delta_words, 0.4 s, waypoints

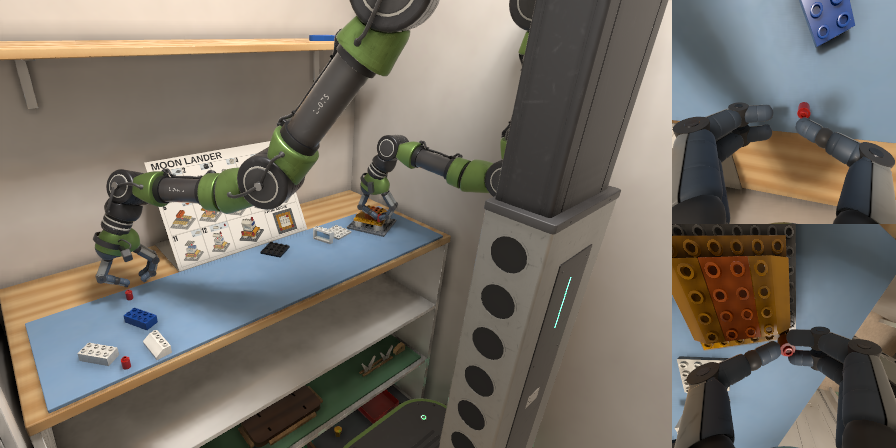R 151 568 1205, 18 98 -7, 90 -19 -38, 5, tips 0 -11 129, 12 11 130, -12 11 130. L -456 578 843, 15 98 9, -82 18 -55, 22, tips 0 20 129, 12 -19 130, -12 -19 130. Base. Camera 626, 1 44 90, 100 -3 0

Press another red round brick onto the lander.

R right 0 tipaway 0 close 5t500505497i500495498m500496498 L left 20 down 8 near 12 ccw 1 open 1t500500500i500501500m500500500 B500500500
